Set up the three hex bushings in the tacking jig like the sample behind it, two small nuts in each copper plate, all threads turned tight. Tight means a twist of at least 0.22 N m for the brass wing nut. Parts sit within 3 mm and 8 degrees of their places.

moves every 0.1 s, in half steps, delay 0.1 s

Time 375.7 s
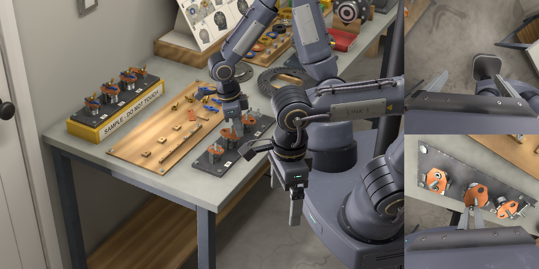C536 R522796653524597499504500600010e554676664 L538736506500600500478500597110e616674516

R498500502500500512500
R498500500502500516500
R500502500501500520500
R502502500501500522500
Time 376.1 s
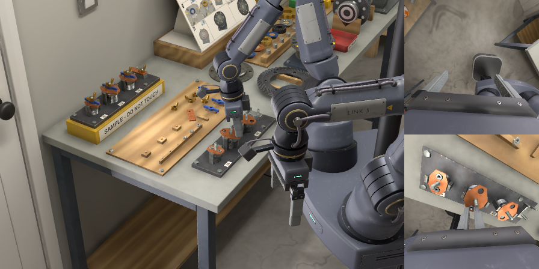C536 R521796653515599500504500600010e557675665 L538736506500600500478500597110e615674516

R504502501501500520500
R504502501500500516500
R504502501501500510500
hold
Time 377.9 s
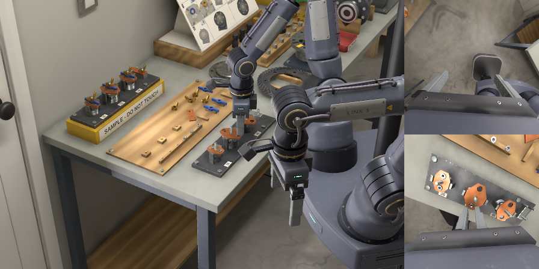C536 R521792653500600500504500600015e569674668 L538736506500600500478500597110e615674516

R444472512
R416494518500500500500
R402506520
R398508521
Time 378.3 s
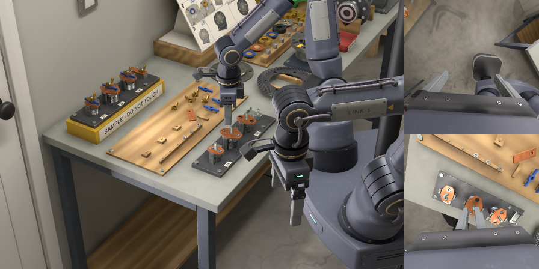C536 R510786655500600500504500600015e565674667 L538736506500600500478500597110e616674516

R396512523
R400518522
R419532516
R441544514
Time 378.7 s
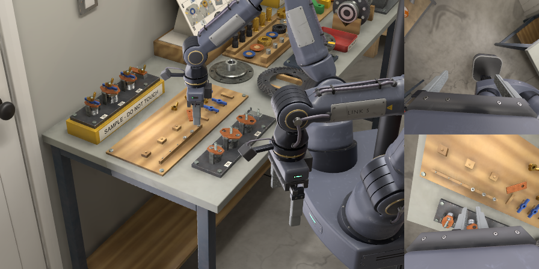C536 R487789660501600500504500600019e546679663 L538736506500600500478500597110e616674516

R469542508
R488530502
R498514500
R502506500
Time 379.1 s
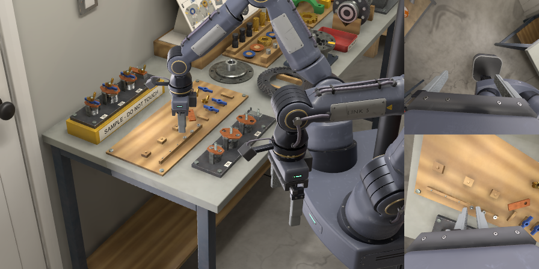C536 R478798662500600500504500600019e535685662 L538736506500600500478500597110e616674516

hold
hold
hold
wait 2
R502512500
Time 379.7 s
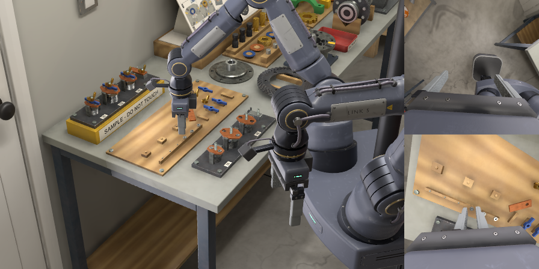C536 R478799662500600500504500600019e534685662 L538736506500600500478500597110e616674516

R502524500
R502526500
R502518500
R504512499
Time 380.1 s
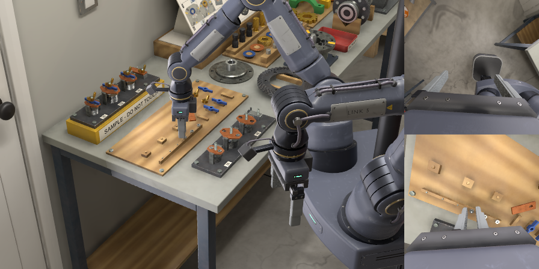C536 R478803662500600500504500600019e532687662 L538736506500600500478500597110e616674516

hold
R502500500
R502500500500500500481
hold
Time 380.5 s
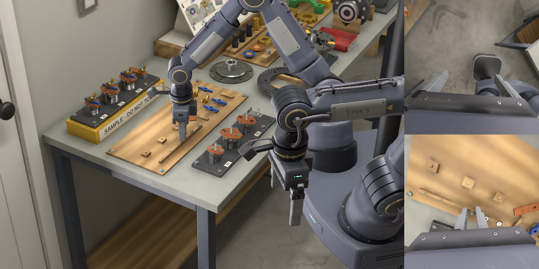C536 R478804661500600500504500600019e531687662 L538736506500600500478500597110e616674516

hold
hold
hold
hold
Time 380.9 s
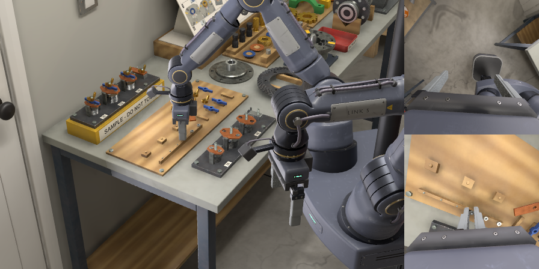C536 R478805661500600500504500600010e531687662 L538736506500600500478500597110e616674516

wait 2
R502478500
R504454501
R518434499
R537424497
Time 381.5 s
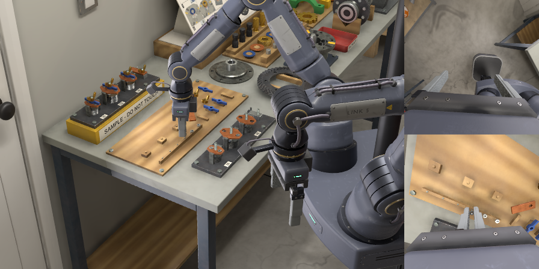C536 R479800662500600500504500600010e534685662 L538736506500600500478500597110e616674516

R567440496
R590464493
R596486492
R590498493
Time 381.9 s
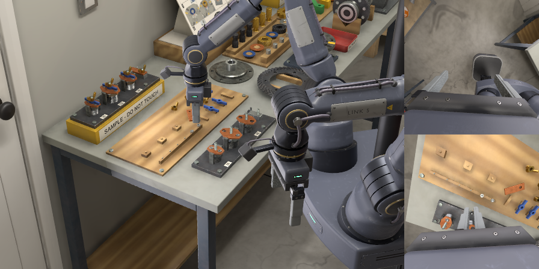C536 R492788660500600500504500600010e550677664 L538736506500600500478500597110e616674516

R565502495
R543502496
R523502497
R510502499
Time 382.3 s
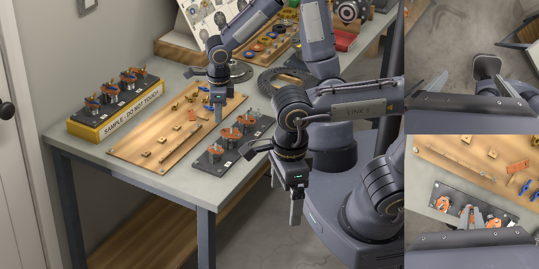C536 R506788659500600500504500600010e562674666 L538736506500600500478500597110e615674516

R504500501
hold
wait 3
R504502501499500504500
R506508501501500510500
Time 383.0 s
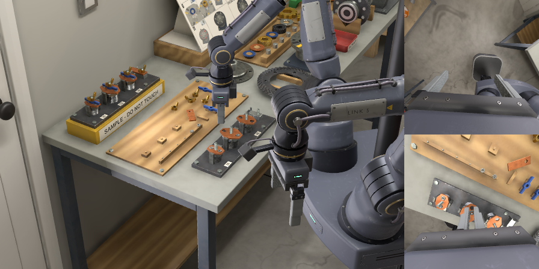C536 R507788659500600500504500600010e562674666 L538736506500600500478500597110e615674516

R504516503501500518500
R500524502500500524500
R500524502500500526500
R502522500500500526500
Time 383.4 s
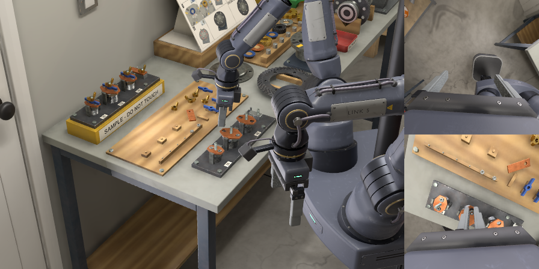C536 R507792659488599501504500600010e565674667 L538736506500600500478500597110e615674516

R504514499500500516500
R504508499
R504504499500500498500
R506502499501500494500
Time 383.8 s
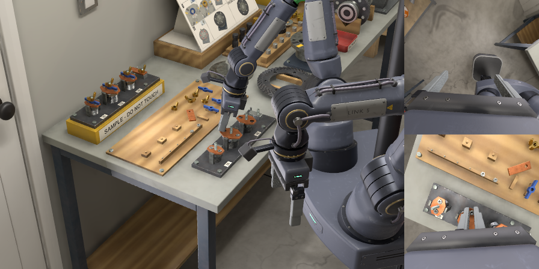C536 R508795659476597500504500600010e566674667 L538736506500600500478500597110e615674516

R506500501499500490500
R504500501500500486500
R504502501499500480500
R502504500500500476500
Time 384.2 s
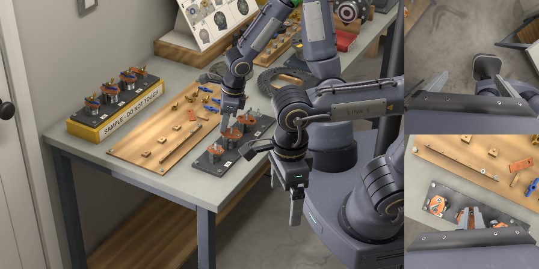C536 R509796659483599501504500600010e563674667 L538736506500600500478500597110e615674516

R500504500499500478500
R498502500498500484500
R500500500499500492500
hold
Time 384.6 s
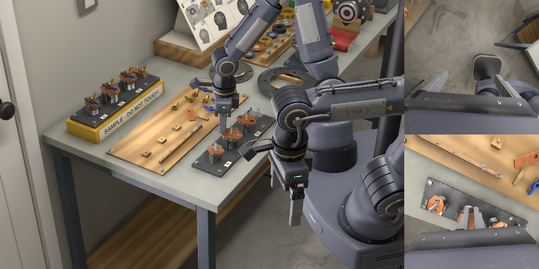C536 R508797659499600500504500600010e556676666 L538736506500600500478500597110e616674516

hold
R502498500500500500510
R500498500500500500505
hold
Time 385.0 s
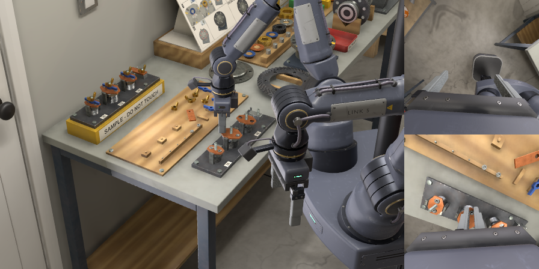C536 R508797659500600500504500600010e556676666 L538736506500600500478500597110e615674516

R502500500
hold
hold
R502486500
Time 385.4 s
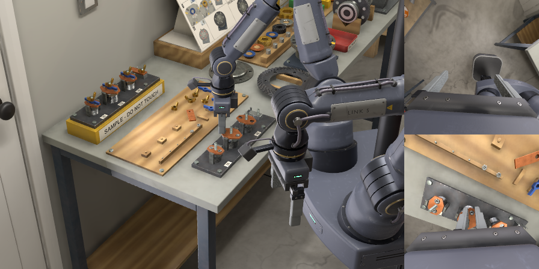C536 R508797659500600500504500600015e556676666 L538736506500600500478500597110e615674516

R502466500
R493452503
R480450511
R458466522500500500504
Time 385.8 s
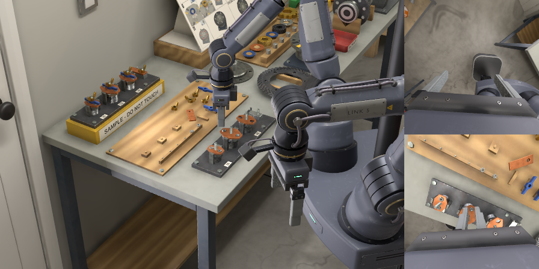C536 R507789660499600500504500600015e561675666 L538736506500600500478500597110e615674516

R432496535
R419524541
R426546538
R450550527
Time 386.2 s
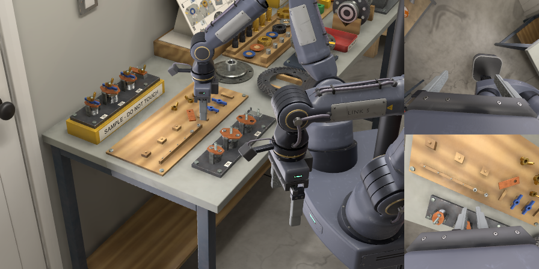C536 R492790667500600500504500600019e552677666 L538736506500600500478500597110e616674516

R476542515
R493526505
R500512500
R502504500
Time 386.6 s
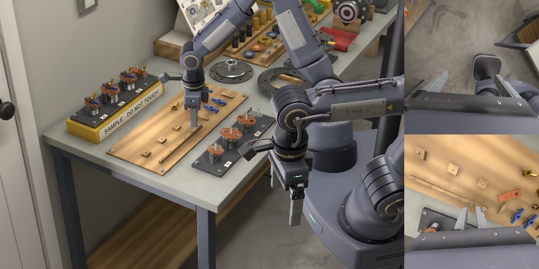C536 R487798670500600500504500600019e541682665 L538736506500600500478500597110e616674516

hold
hold
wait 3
R502514500
R502526500500498500500
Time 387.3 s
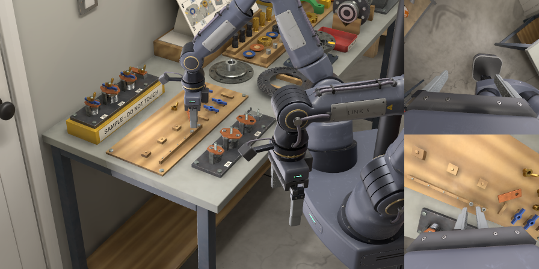C536 R487799670499600500504500600019e540682665 L538736506500600500478500597110e616674516

R502526498
R502518498
R502510500
R502506500
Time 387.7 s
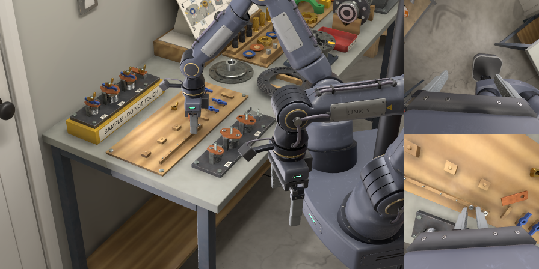C536 R487804670500600500503500600019e537684666 L538736506500600500478500597110e616674516

hold
hold
R502498500500500500481
hold
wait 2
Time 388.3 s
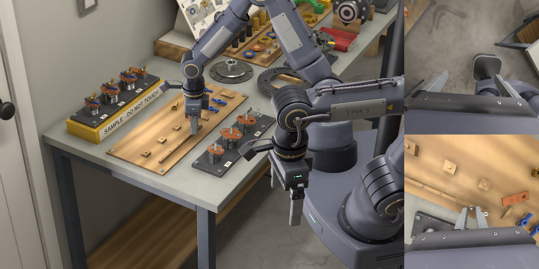C536 R487805670500600500503500600019e536685666 L538736506500600500478500597110e616674516

hold
hold
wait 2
R502476500
R506452501
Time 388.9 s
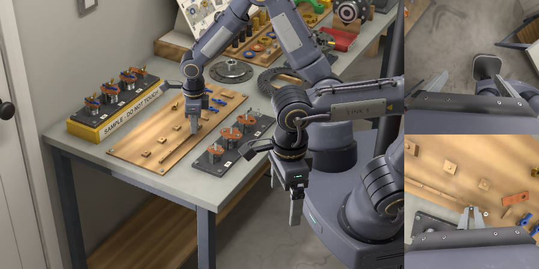C536 R487805670500600500503500600010e536685666 L538736506500600500478500597110e616674516

R522432501
R544424502
R574440505
R600466507
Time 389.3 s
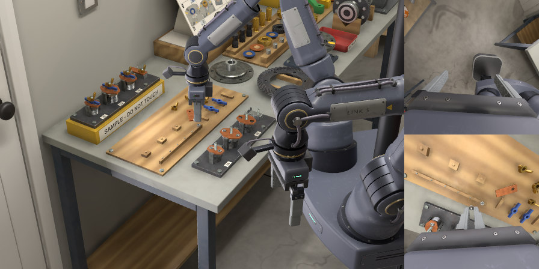C536 R490794670499600500503500600010e548679666 L538736506500600500478500597110e616674516

R614488509
R616498509
R608502508
R596504506
